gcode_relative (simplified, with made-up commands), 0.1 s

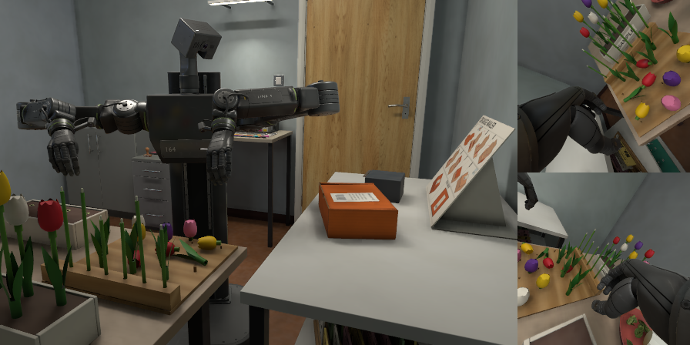R 440 -248 198, 19 24 -95, 93 27 26, 18, tips 13 24 104, 18 54 105, 3 55 106, -10 55 102, -23 57 92. L 474 127 185, 6 20 -98, -95 31 0, 52, tips 13 -7 104, 18 -72 105, 3 -72 105, -10 -72 102, -23 -75 92. Base. Camera 1402 179 413, -97 4 -23, 4 100 0

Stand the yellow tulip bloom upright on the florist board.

T1 G91 G1 X-0.2 Y0.5 Z0.2
T2 G91 G1 X5.0 Y-3.7 Z-10.7 A2.4 B-0.7 C1.5 S47.2
T2 M100 (thumb) 0.0 -1.0 0.0
T2 M100 (middle) 0.0 -1.0 0.0
T2 M100 (ring) 0.0 1.0 0.0
T2 M100 (little) 0.0 3.0 0.0
